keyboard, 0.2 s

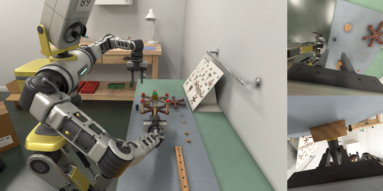R 58 542 831, 3 14 99, -100 0 3, 29. L -36 411 1022, 0 100 0, 100 0 -3, 40. Base. Camera 1386, 0 44 90, 100 0 0

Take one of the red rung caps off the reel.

R> x29 L> d15 r27 s23
